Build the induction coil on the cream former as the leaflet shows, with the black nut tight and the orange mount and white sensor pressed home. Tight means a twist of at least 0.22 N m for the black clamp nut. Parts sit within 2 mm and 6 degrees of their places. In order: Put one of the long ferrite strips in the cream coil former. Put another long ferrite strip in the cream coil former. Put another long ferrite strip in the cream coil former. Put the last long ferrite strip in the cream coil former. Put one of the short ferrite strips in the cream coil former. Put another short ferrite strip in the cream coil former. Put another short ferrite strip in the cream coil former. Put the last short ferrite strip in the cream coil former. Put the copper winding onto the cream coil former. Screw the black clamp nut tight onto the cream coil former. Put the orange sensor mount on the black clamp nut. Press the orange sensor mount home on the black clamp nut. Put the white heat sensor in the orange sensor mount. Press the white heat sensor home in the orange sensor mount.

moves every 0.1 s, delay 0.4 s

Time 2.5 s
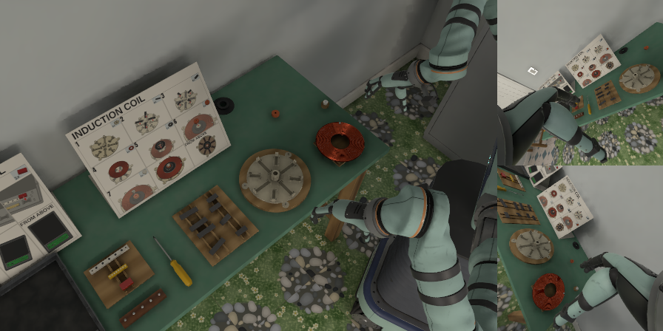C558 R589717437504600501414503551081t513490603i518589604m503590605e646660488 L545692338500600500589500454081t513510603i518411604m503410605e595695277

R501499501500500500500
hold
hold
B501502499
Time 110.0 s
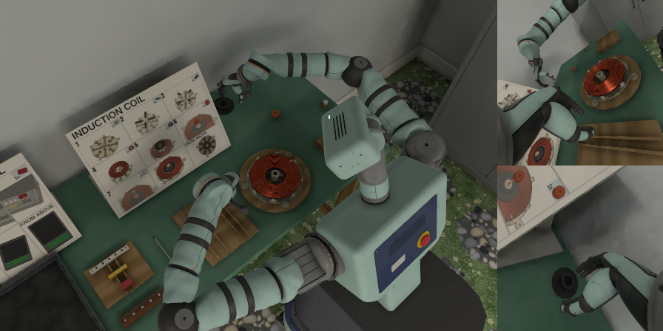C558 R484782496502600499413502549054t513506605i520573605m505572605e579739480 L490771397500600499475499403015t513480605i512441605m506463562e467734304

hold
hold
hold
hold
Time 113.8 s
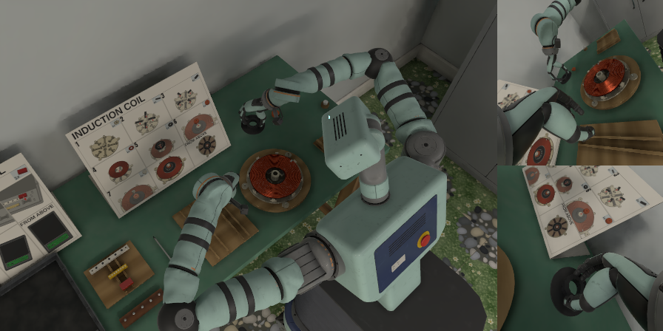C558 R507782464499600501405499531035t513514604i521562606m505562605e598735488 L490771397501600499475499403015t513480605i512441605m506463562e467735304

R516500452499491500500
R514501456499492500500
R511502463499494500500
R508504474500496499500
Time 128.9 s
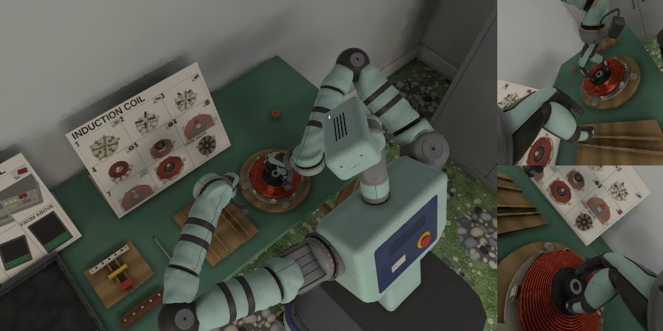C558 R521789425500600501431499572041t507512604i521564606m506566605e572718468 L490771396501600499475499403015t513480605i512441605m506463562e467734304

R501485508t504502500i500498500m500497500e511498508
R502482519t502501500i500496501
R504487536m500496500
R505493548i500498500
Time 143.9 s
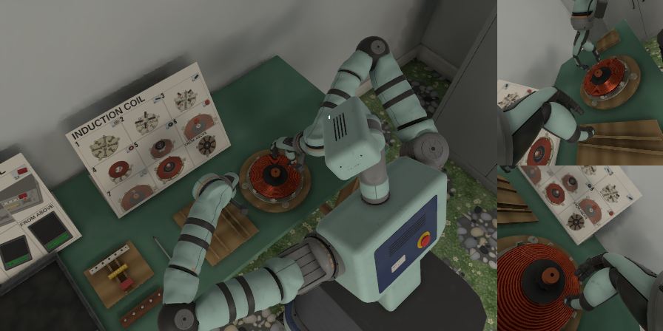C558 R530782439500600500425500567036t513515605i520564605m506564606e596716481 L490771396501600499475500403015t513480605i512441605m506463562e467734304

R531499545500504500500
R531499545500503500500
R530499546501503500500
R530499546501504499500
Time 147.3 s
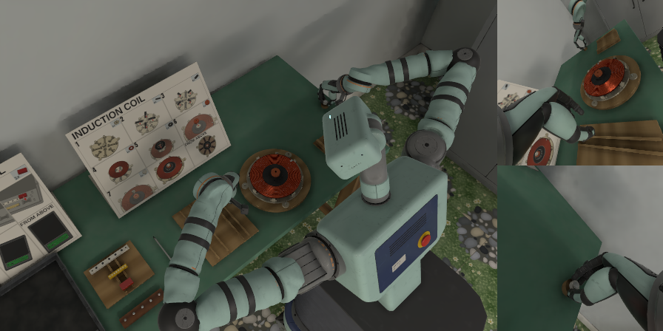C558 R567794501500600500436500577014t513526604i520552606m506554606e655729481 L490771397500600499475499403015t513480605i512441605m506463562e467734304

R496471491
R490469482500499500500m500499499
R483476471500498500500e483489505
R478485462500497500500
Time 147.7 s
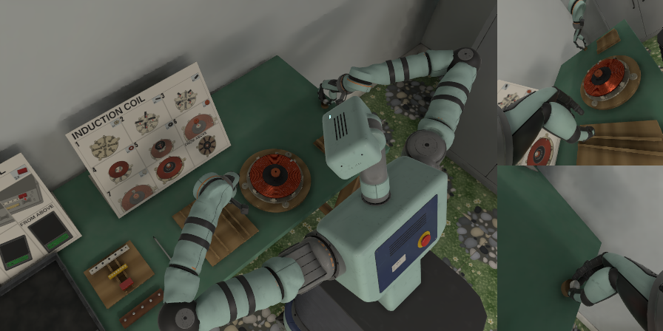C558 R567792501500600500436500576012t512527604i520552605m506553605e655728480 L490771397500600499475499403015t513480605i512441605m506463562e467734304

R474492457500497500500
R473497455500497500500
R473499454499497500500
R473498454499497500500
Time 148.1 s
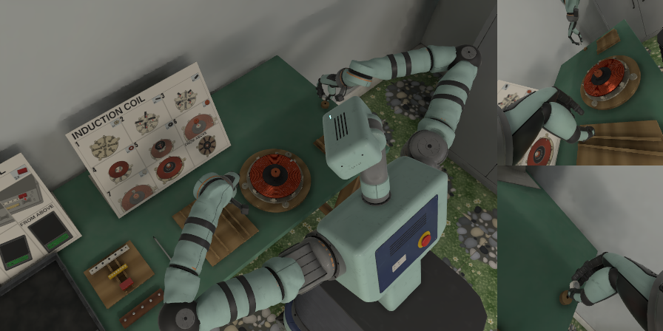C558 R563780494500600500434500576012t512527604i520551605m506552605e652724480 L490771397500600499475499403015t513480605i512441605m506463562e467734304

R473498454500497500500
R473499454500497500500
R473499454499497500500
R473499454499496501500
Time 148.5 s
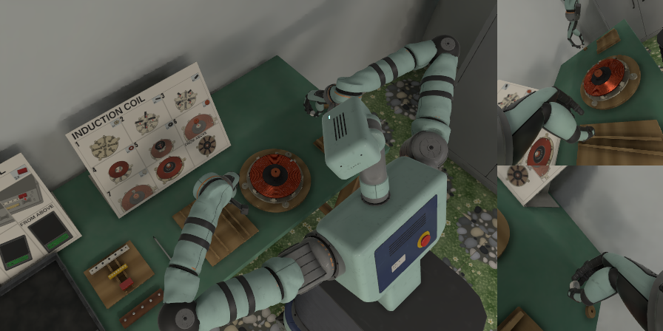C558 R551779474500600500431500573012t512527604i520551605m506552605e635720485 L490771397500600499475499403015t513480605i512441605m506463562e467735304

R473499455500496501500
R474498456500497500500
R476499458499497500500
R479501463499497501500
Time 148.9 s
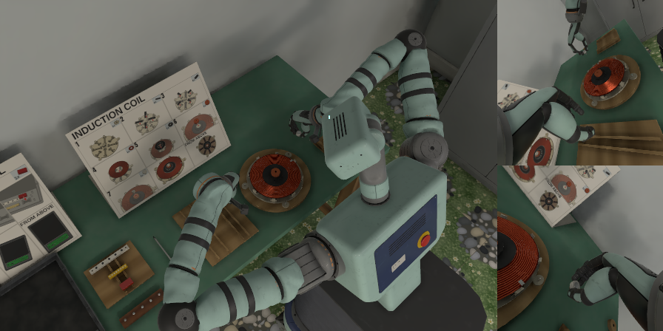C558 R537779451501600500428501569012t512527604i520551605m506552605e604715483 L490771397500600499475499403015t513480605i512441605m506463562e467734304

R485503473
R491503482
R496501491500499501500
hold
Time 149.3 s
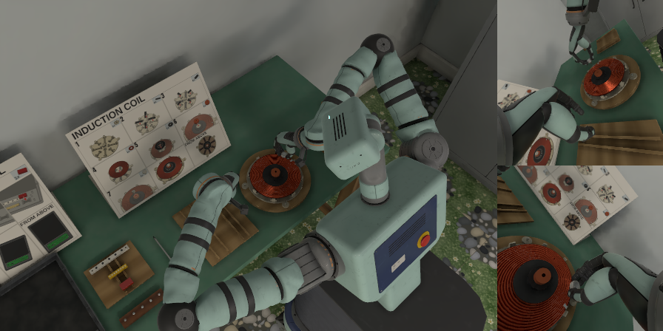C558 R525779432501600500424501566012t512527604i520551605m506552605e583713474 L490771396500600499475499403015t513480605i512441605m506463562e467734304

hold
hold
hold
hold
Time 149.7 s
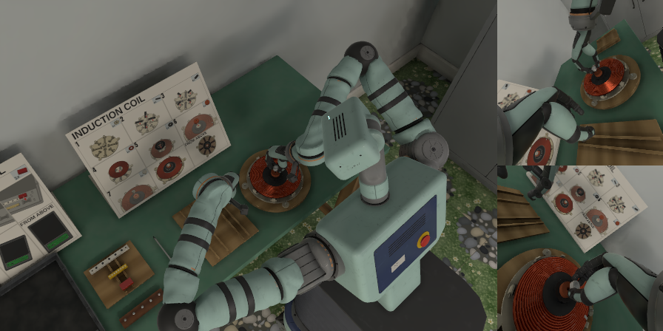C558 R521780425500600500424500564012t512527604i520551605m506552605e577714470 L490771396500600499475499403015t513480605i512441605m506463562e467734304

hold
R502500500503500502500
R502501500506500504500
R502501499
R502501499502500501500
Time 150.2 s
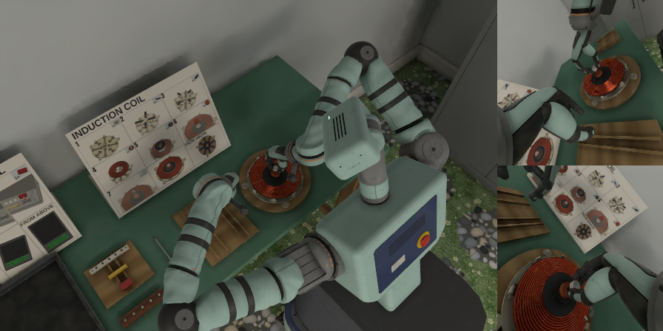C558 R521781425500600500423500564012t512527604i520551605m506552605e578714470 L490771396501600499475499403015t513480605i512441605m506463562e467735304

R501502500
R501503500
hold
hold
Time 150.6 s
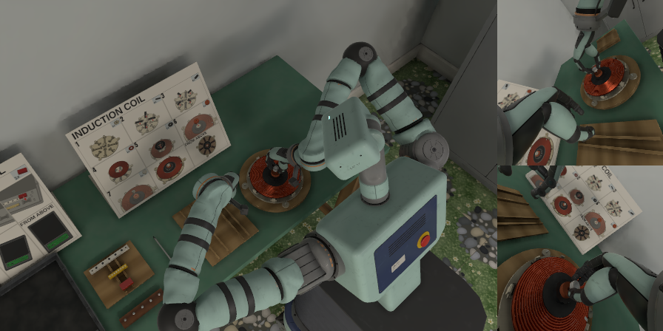C558 R522782425497600506424494564012t512527604i520551605m506552605e576712468 L490771396501600499475499403015t513480605i512441605m506463562e467735304

R501499500
hold
hold
hold
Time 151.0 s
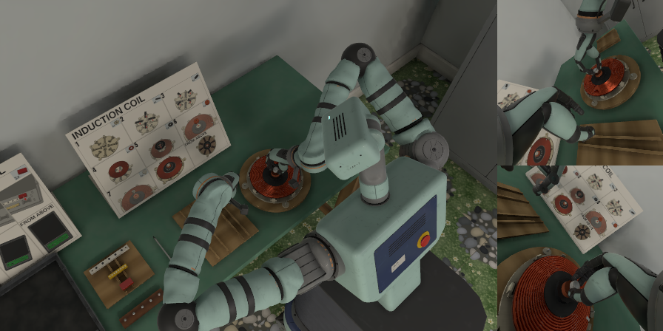C558 R521783425497600506424493564012t512527604i520551605m506552605e575713468 L490771396501600499475499403015t513480605i512441605m506463562e467735304

R501501500
R501504500
hold
R502500500
hold
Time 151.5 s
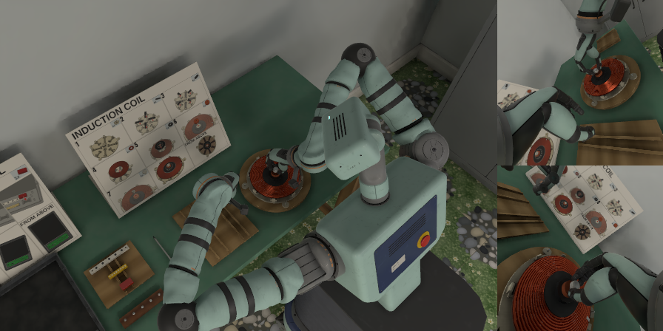C558 R521783425497600506424493564012t512527604i520551605m506552605e575713468 L490771396501600499475499403015t513480605i512441605m506463562e467735304

hold
Ri500499500
R501499500t500501500m500499500
Rt500499500i500501500m500501500
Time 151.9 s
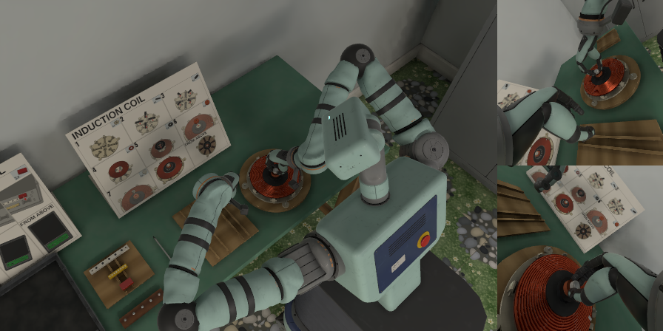C558 R522784425497600506424493564012t512527604i520551605m506552605e575714468 L490771396501600499475499403015t513480605i512441605m506463562e467735304

Rt500498500i500501500m500502500
Rt500497500i500502500m500502500
Rt500497500i500503500m500503500
Rt500493500i500507500m500506500
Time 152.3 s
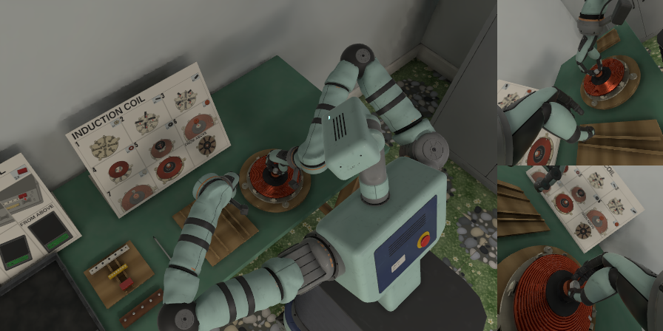C558 R522784425497600506424493564012t512527604i520552606m506553605e575714468 L490771396501600499475499403015t513480605i512441605m506463562e467735304

Rt500492500m500505500
Rt500492500
Rt500497501
R501497500
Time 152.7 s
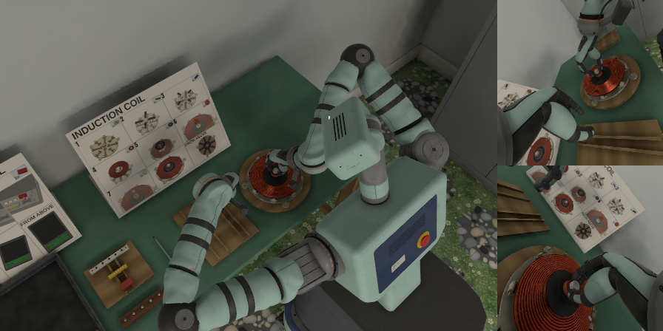C558 R521784425497600506424493564019t512524604i520555606m506556605e575714468 L490771396501600499475499403015t513480605i512441605m506463562e467735304

R500491500t501501500
R499485502500500501500
R495488506501500504500
R490495510503500507500
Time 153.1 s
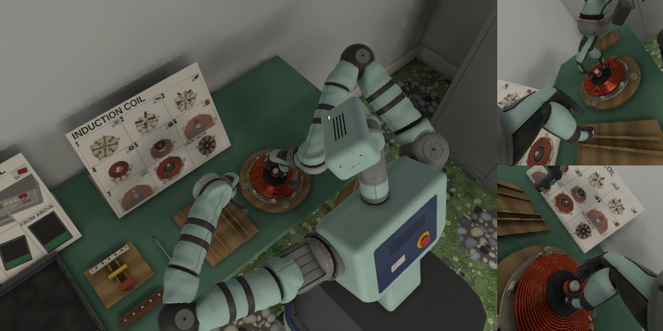C558 R522784425497600506424493564030t512517604i520560606m506560605e575714468 L490771396501600499475499403015t513480605i512441605m506463562e467735304

R493502508502500505500
R498506503
R501506500
R501507500
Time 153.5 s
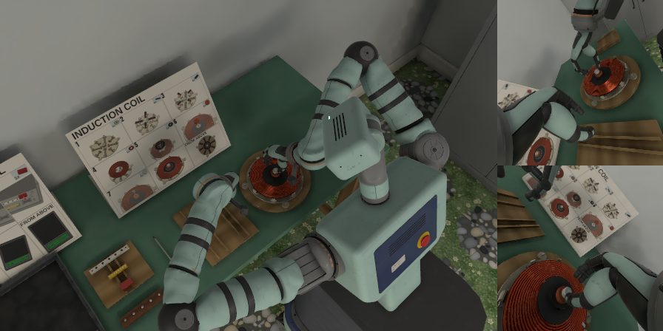C558 R519780427493599507424490564028t513519604i520560606m506560605e577712468 L490771396501600499475499403015t513480605i512441605m506463562e467735304

R501507501
Rt500499501
hold
R500505501
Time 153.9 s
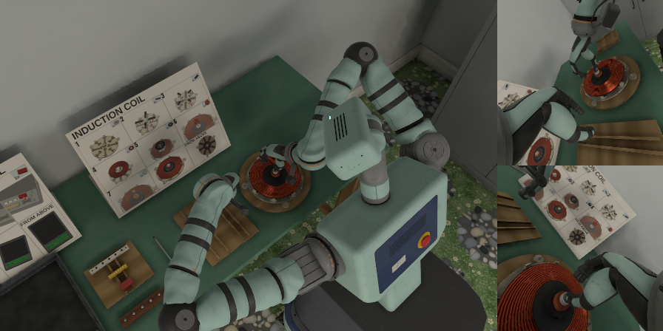C558 R518781428490599508424487564027t513520604i520560606m506560605e576713469 L490770396500600499475499403015t513480605i512441605m506463562e467734304

R501499501t500498502
R502494500500500499500
R507497495496500495500
R513502490493500492500
R511507492494500494500t500501499
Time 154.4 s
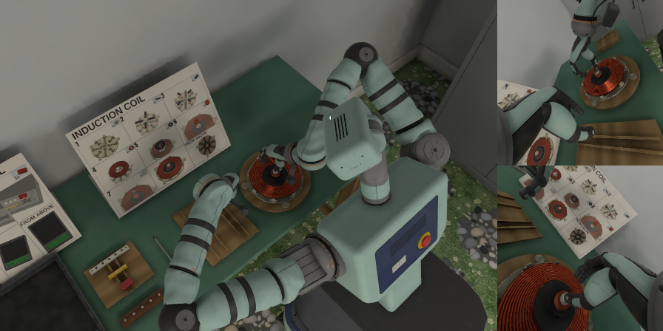C558 R518781428490599508424488564027t513520604i520560606m506560605e577713469 L490771396501600499475499403015t513480605i512441605m506463562e467735304

R505509497
R502506499499500499500
hold
R501499500
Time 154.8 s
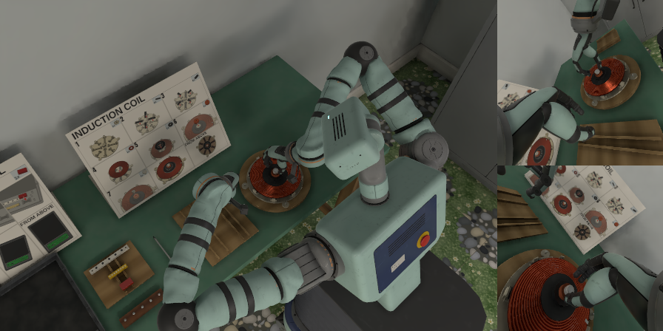C558 R521783426499600500423499564029t513518605i520560606m506560605e577714470 L490771396500600499475499403015t513480605i512441605m506463562e467735304

hold
hold
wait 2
R501499501
hold
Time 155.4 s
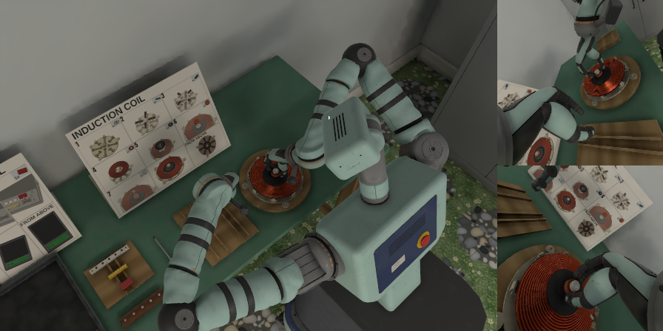C558 R521785425500600499423500564028t513519605i520560606m506560605e577716471 L490771396501600499475499403015t513480605i512441605m506463562e467735304

R502499500
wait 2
Rt500506500i500494500m500495501
Rt500511500i500488500m500490501
Rt500503500i500498500m500499500
Rt501506498i499497498m500498498
Ri499498498
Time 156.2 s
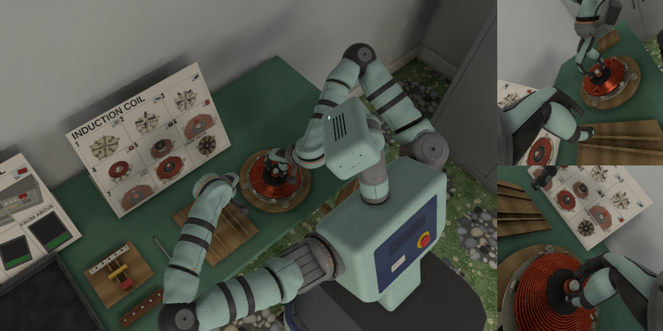C558 R522785426500600499423500564028t513519605i520560606m506560605e577716471 L490771396501600499475499403015t513480605i512441605m506463562e467735304

R501497500t501509498i499494499m499495499
hold
Rt500507499
Rt500508498i500497499m500495498
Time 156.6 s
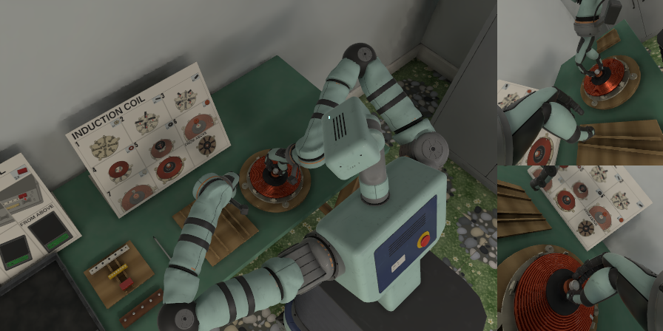C558 R522785426500600499423500564018t513524604i520555605m506555605e577716471 L490771396501600499475499403015t513480605i512441605m506463562e467735304

Rt500510497i500496499
Rt501511497m500494498
Rt501512497i499495499
Rt501511497i499496499
Rt501505499i500498500m500497499
Rt500499500i500500499m500500499
Ri500501500m500501500
Rt500498500i500502500m500502500
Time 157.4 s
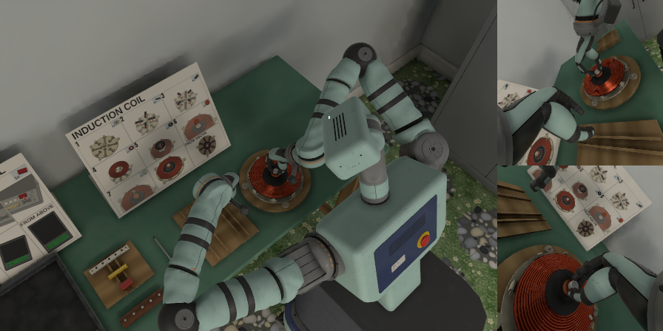C558 R522784426500600499423500564014t513527604i520552605m505554605e577715471 L490771396501600499475499403015t513480605i512441605m506463562e467735304

Rt500498499i500503500m500503500
Rt500497500i500503500m500504500
Rt500491500i500509500m500508500
Rt500489500i500511500m500509500
Rt500491500
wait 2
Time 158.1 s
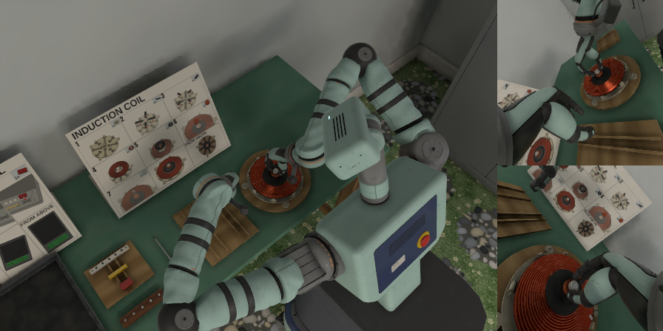C558 R522784426500600499423500564020t513524604i520555605m505558605e577715471 L490771396501600499475499403015t513480605i512441605m506463562e467735304

hold
R501493499
R501482499
R506474504501497500500
R515472510501491500500
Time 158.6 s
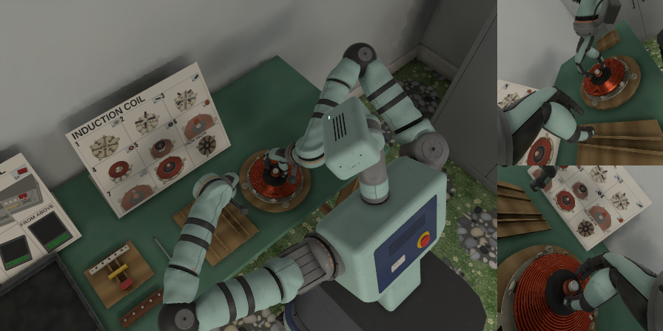C558 R522784426500600499423500564039t512514604i520565605m505566605e577715471 L490771396501600499475499403015t513480605i512441605m506463562e467735304

R525476517500484500500
R535485525499478500500
R541493530500474500500
R543497532500472499500
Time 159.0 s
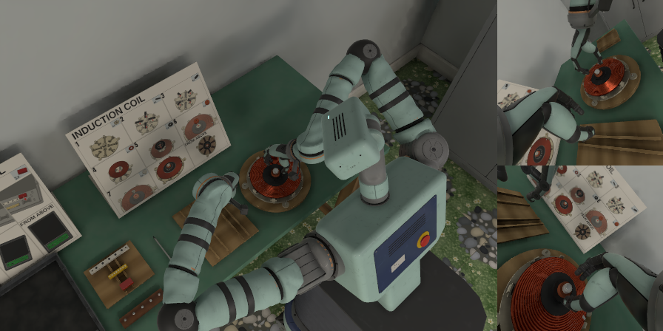C558 R523777427500600500421500561039t512514604i520565605m505566605e585711473 L489771396501600499475500403015t513480605i512441605m506463562e467735304

R542498530500473499500e585527514
R538498527500475500500e576532505
R531498523500480500500e558524496
R522499516500486499500
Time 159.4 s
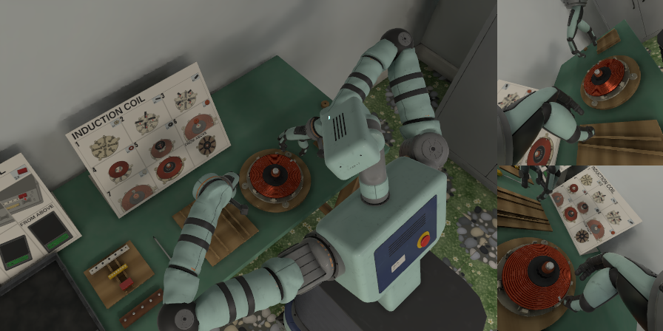C558 R538771438500600500405500530039t512514604i520565605m505566605e617716485 L490771397501600499475500403015t513480605i512441605m506463562e467735304

R513498509500491499500
hold
R501499500
hold
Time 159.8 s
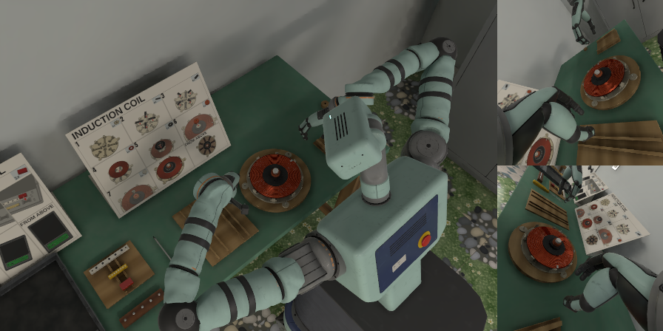C558 R552771449499600500400499499039t512514604i520565605m505566605e640725486 L490771397501600499475500403015t513480605i512441605m506463562e467734303

hold
hold
hold
hold
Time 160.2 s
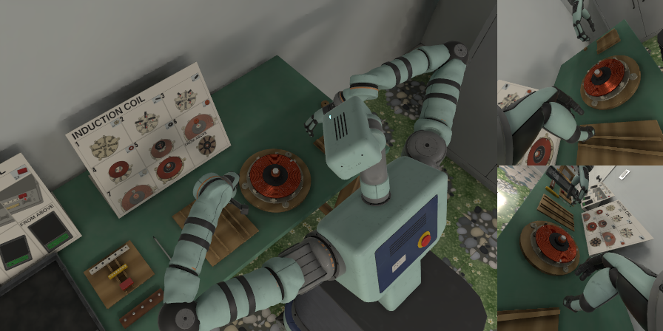C558 R555771451500600500400500491039t512514604i520565605m505566605e646725484 L490771397501600499475499403015t513480605i512441605m506463562e467734304

hold
hold
hold
hold
